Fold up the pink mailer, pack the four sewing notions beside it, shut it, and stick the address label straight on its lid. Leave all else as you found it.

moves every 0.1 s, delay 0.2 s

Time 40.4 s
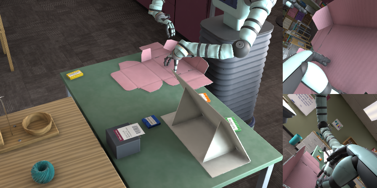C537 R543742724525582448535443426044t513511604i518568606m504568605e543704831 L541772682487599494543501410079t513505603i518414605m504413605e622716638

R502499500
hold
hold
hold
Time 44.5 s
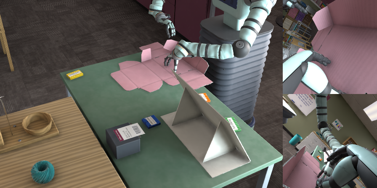C537 R544742724525582448535443426044t513511604i518568606m504568605e543704831 L541772682487599495542501409078t513505603i517416606m504413605e622716638

hold
Li501508502
hold
Lt502499500i501509502
hold
hold
Li501508501
Li501507501
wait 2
Lt502499500
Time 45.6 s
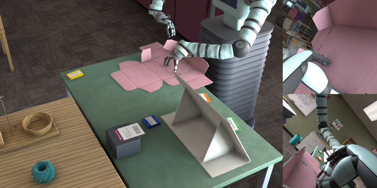C537 R544742724525582448535443426044t513511604i518568606m504568605e543704831 L541772682487599495542501409077t513505603i517417606m503413605e622716638

Li501508502
hold
Li501509502
hold
Li501508501
Lt502499500
Li501507501
hold
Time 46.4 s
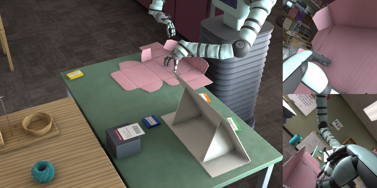C537 R544742724525582448535443426044t513511604i518568606m504568605e543704831 L541772682487599495542501409077t514505603i517417606m503413605e622716638

Lt502499500
Li501508502
hold
Lt503499500i501509502
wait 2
Li502508501
hold
Li502507501
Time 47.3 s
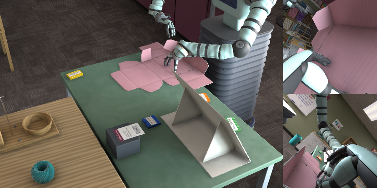C537 R544742724525582448535443426044t513511604i518568606m504568605e543704831 L541772682487599495542501409077t514504603i517417606m503413605e622716638

hold
Li501508502
hold
Li501509502
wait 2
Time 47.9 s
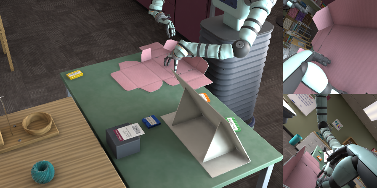C537 R544742724525582448535443426044t513511604i518568606m504568605e543704831 L541772682487599495542501409077t515504603i518417606m503413605e622716638

Lt501500500i501508501
hold
Li501507501
hold
hold
Li501508502
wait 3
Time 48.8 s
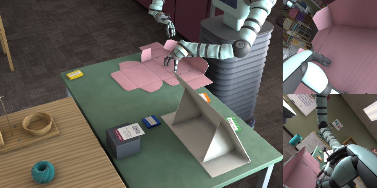C537 R544742724525582448535443426044t513511604i518568606m504568605e543704831 L541772682487599495542501409077t514504603i518417606m503413605e622716638

hold
L503485495500499501500t499493503i500505501m500503500
L504468489504498503500t499495502i500503500m500505500
R501498499 L505470478511496508500t498496501i500498498
L507483466516493513500m500505500
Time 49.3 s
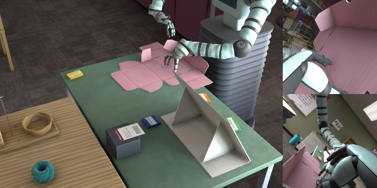C537 R544742724525582448535443426044t513511604i518568606m504568605e543704831 L542766680485599498544505410069t514501605i518422607m503416605e625714634

L507490460519492515500i500501499m500505500
R503499498502500501500t500497500i500502500m500503500 L507493459520492515500t500491500i500504501
R510503488509499507500t500491500i500508500m500508500 L506494460520492515500t500501500i500501500
R518507478516498514500t500486500i500513500m500513500 L506494460519491515500t500502500
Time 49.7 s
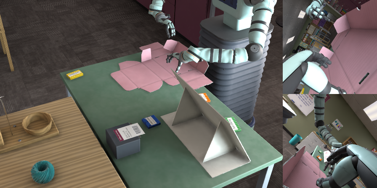C537 R544742724525582449535443426045t513511604i518568606m504568605e543704831 L543760667467593518548533419065t513499605i518421605m503421605e637718632

R522507474519497517500t500484500i500515500m500516500 L506495460520491515500
R523507474520497517500m500511500 L506499461519492515500
R522510475520497517500i500505499 L504514471514493512500e489519523
R520515477518498517500 L503528483509495508500e479517526
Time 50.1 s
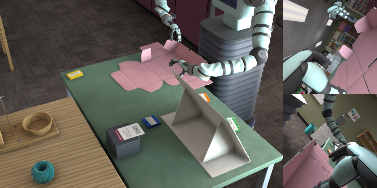C537 R551746715508595470547470417076t513495605i518584606m503583606e532692819 L545757650445574538546565440064t513499605i518422605m503422605e646726637

R513528485512499512500 L502522495505498504500e483509516
R506541494505500506500
R502544500502500502500 L500500502
R501540501
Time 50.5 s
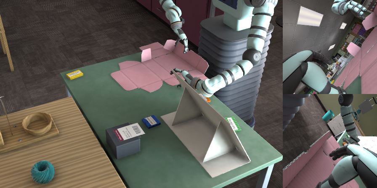C537 R557759707488599492553500415081t513492604i518586605m503586605e526687793 L545765643436563544542577451063t512498605i518422605m503422605e640732645

R501530501 Lt500502499
R500519501 Lt500503499
R500509501
L500499503
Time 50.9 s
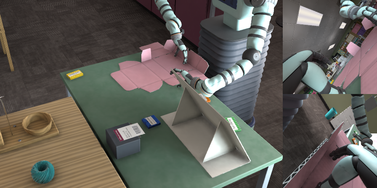C537 R557773707489599493553500415081t513492604i518586605m504586605e529696791 L545766643436563543542576451063t512498604i518422605m503422605e640732645

L496499509t501503500
L491499516t501503500
L489498519
R499499501501501500500 L489497519
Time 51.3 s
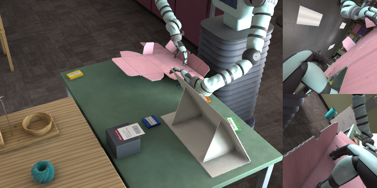C537 R558773707488599492553500415081t513492604i518586605m504586605e529697791 L543765646436564543542576451064t512499604i518422605m503422605e640733647

R497490500501505499500 L493498512t502503500
R494481498501509499500
R490485495502514498500
R486494493502519496500 Lt501501500
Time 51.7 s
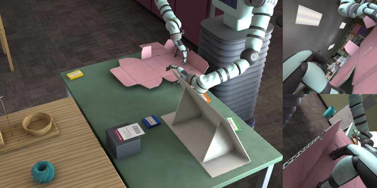C537 R556770706489599494547500412081t513492604i518586605m504587605e529696792 L540765651436564543542576451066t513501604i518422605m503422605e639734649

R485498493502522496500
R485499493502522496500
R485499493502522496500
R485499493501522497500 Lt502501500
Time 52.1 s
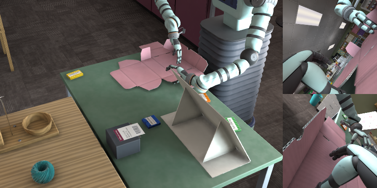C537 R550769704494600500521501402081t513492604i518586605m504587605e530698793 L540765651436563543542576451066t512500605i518422605m503422605e639734649

R486503494501519497500
R489507495501516497500
R494510497501510499500 Lt502500500
R498512499
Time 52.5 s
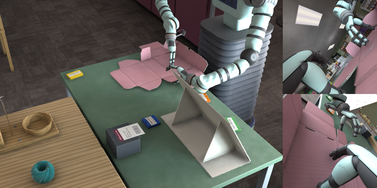C537 R543771700501600503488504401081t513492604i518586605m504587605e532704791 L540765651436563543542576451066t513500605i518422605m503422605e639734649

R500509502
Rm499502501
hold
Rm499501502 Lt501499500
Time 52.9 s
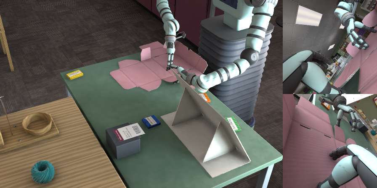C537 R543772700500600502485502401081t513492604i518587605m504586604e533706791 L541765652436563543542576451066t513501604i518422605m503422605e639734649

hold
Lt500499500
R500507502m499502502
Rm499503503 L499499500
hold
Lt499499500
Rm499504502
hold
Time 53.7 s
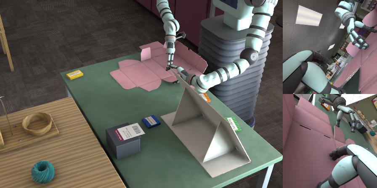C537 R543772700499600500485500401081t513492604i518587605m504585605e534707792 L540765651436563543542576451066t513500604i518422605m503422605e638734649

L497498503498500499500t499498500
Rm498505501 L493496509494501497500
L491492513489503495500
L493489513484504493500
Rm498506501 L494489513481504493500t501497501i500501500
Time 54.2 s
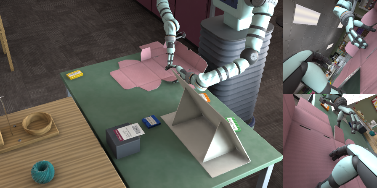C537 R543772700499600500485500401081t513492604i518587605m504585606e534707792 L539764654438568540544571445066t512500604i518422605m503422605e638733647

L493490514480504493500t501497501e498489487
L493491514480503493500t501497501
Rm498506500 L493493515480502494500t501497500
Rm498507500 L493496515480502494500t500498500i500501500
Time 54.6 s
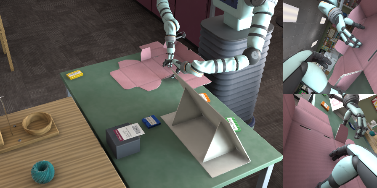C537 R543772700499600500485500401081t513492604i518587605m504585606e534707792 L536761659447582524546551427064t512499605i518422605m503422605e638730643

L492498515480502494500t500493500i500505500m500503500
L490500518483501494500t501486500i500510500m500505499
L487501522487500495500t501477498i499515500m500508499
L485505524493500496500i499511500
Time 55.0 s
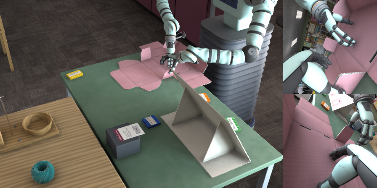C537 R543772700499600500485500401081t513492604i518587605m504586605e534707792 L533760665456590498547522414061t512497605i518424605m503423605e634724638

Rm498507500 L485510523497500498500t500506500i500497500m500502501
L488517520t500514501m500500501
L491522516t499517500
Rm498507501 L494519509t500511499
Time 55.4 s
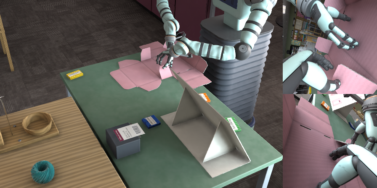C537 R543772700500600500485500401081t513492604i518587605m504586605e534707792 L528763674461591486548507413035t513480604i517436606m503430605e624723642

L498509503
L501498499t501494500i500506500m500506500
L503489494t501487501i500511500m500511500
L504484491i500512500m500512500
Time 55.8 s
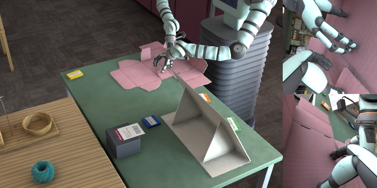C537 R543772700500600500485500401081t513492604i518587605m504587605e534707792 L525770679461591486548507413055t511497604i518430605m503430605e621725647

L505484489t500489500i500511500m500512500
L506487488t500490500i500506500m500506500
L507490487t500495500i500502500m500501500
L508492486t501494499i500506499m500503499
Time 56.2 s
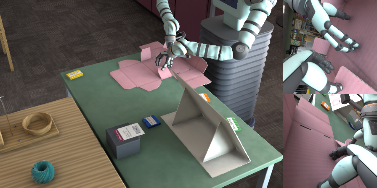C537 R543772700500600500485500401081t513492604i518587605m504586605e534707792 L527764676461591486548507413030t512485605i518442606m503442606e623723644

L508494485t501493498i500507498m500505499
Rm498508500 L508496485t501492498i500507498m500505499
L508497486t501493498m500503499
L507498487t501494498i500502499
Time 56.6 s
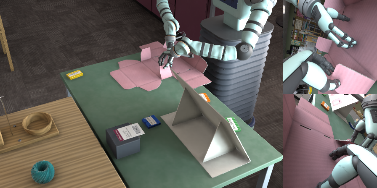C537 R543772700500600500485500401081t513492604i518587605m504586605e534707792 L530761670461591486548507413014t513475604i518450604m503448605e628721638

Rm497508500 L505499489t500495498i500502499m500501499
L505501491t499504502i500494502m500497501
L504503492499499499500t499506503
L503504492
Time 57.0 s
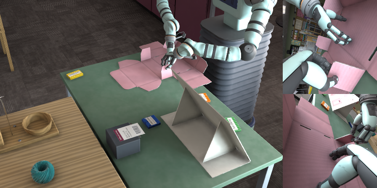C537 R543772700500600500485500401081t513492604i518587605m504587605e534707792 L533760665461591486548508413005t514469601i518453603m503450604e631720636

L503504492498499499500
L503503494t500495500i500505500m500504500
L501501497499500499500
L500500499500500499500t500495500i500506500m500505500
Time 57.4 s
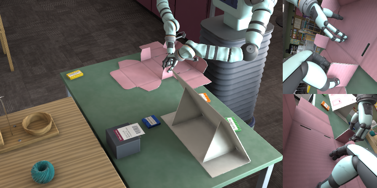C537 R543772700500600500485500401081t513492604i518587605m503587605e534707792 L535762662462591484549505413016t513475604i518447605m503447605e632720636

Lt500496500i500506500m500505500
Lt500496500i500506500m500505500
Lt500495500m500505500
Lt500496498i500504498m500501499
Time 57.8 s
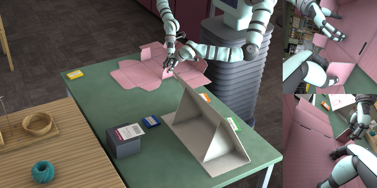C537 R543772700500600500485500401081t513492604i518587605m503587605e534707792 L535762661463591483549504413003t513469605i518454606m503453605e632720635

Lt502486494i499511495m500503498
Lt503476488i498516492m501506496
Rm498509499 Lt503474487i498518491m501508496
hold
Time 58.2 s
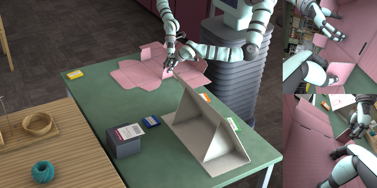C537 R543772700500600500485500401081t513492604i518587605m503586605e534707792 L535762661463591483549504413000t513467604i518456605m503455605e632720635

Rm498509500
hold
L501499499i498518490
Rm498507500
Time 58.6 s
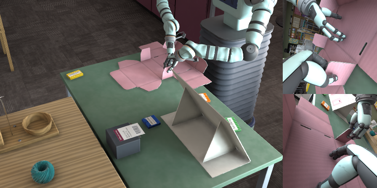C537 R543772700500600500485500401081t513492604i518587605m503588605e534707792 L535762661463591483549504413000t513466604i518457605m505456604e632720635

hold
Rm498506500
Rm498506501
hold
R500508501 L504497501
R500510501m498505501 L507494504500499500500
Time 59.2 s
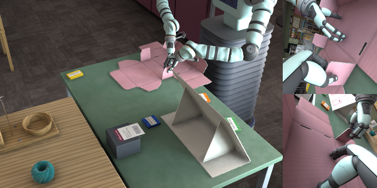C537 R543772700500600500485500401081t513492604i518587605m503588605e534707792 L535762661463591483549504413000t513466604i518457605m505456604e632720635

L511492506e509502499
L513493507501500499500
L514494508
L516496509t505475487
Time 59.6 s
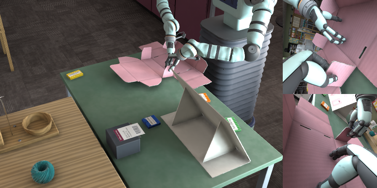C537 R543772700499600500485500401081t513492604i518587605m504587605e534707792 L539760663463591483550504414000t512466604i517457605m505456604e636720635

L516499509
L516502509501500498500
Rm498505501 L517504509
L516505509t508475487i499518491
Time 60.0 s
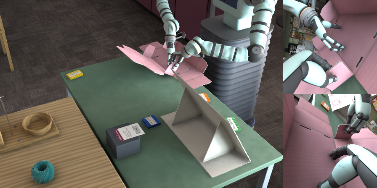C537 R543772700499600499485499401081t513492604i518587605m504587605e534707792 L544759666463591483550505414000t511466604i517457605m505456604e640721634

L515507509
Rm498504501 L515507508
L514507508501500498500
L512506508501499498500
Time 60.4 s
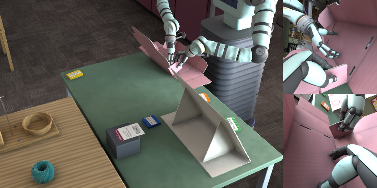C537 R543772700499600499485499401081t513492604i518587605m503588605e534707792 L551761670464592484550504414000t511466604i517457605m505456604e646723634

L507503508501493499500
L502500508501487499500
L499499508501484499500
L497499508500483500500
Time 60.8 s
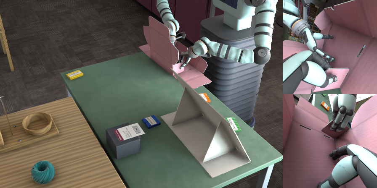C537 R543772699499600499485499401081t513492604i518587605m504587605e534707792 L554764672465592482554504416000t511466604i517457605m505456604e648725635

L496498508500482500500
L496499508501482500500e498520525
L495499508501483500500t509475487m499508496
L496499507500484500500
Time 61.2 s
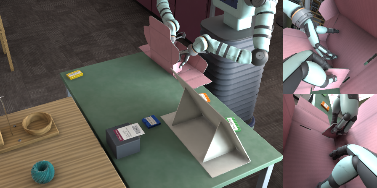C537 R543772700499600500485499401081t513492604i518587605m504587605e534707792 L552764675471592474574504432000t511466604i517457605m505456604e648731642

Rm497504502 L498498505500489500500
L500498503
hold
hold
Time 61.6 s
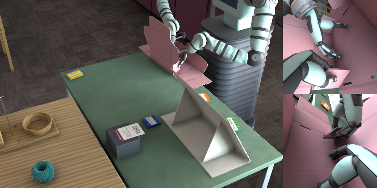C537 R543772700499600499485499401081t513492604i518587605m504587605e534707792 L550764676477592469586505450000t511466604i517457605m503455605e646738651

hold
R500488505t500507501i500492501m499496501
R500466509t500513500i500487500m500489500
R501451509t500512500i500487500m501490499 Lt510475487m501507497
